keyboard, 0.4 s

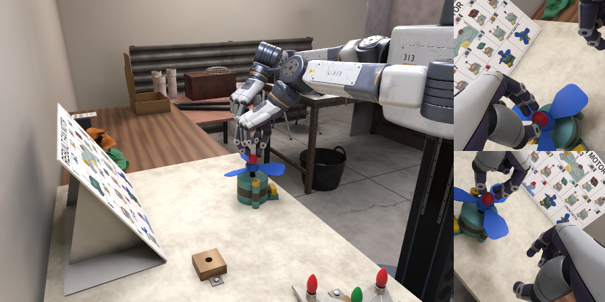R 57 302 939, -1 100 0, -73 -1 -68, 27, tips 15 18 125, 15 76 126, 6 44 74, -10 40 66, -21 39 60. L 63 318 779, 0 100 2, 100 0 -3, 14, tips 16 -31 124, 24 -61 125, 6 -61 125, -10 -40 66, -21 -39 60. Base. Camera 462, -1 38 92, 100 2 0

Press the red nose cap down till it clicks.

L> r3 s1 x10 thumb -1 -5 0 index 0 4 0 middle 0 3 0
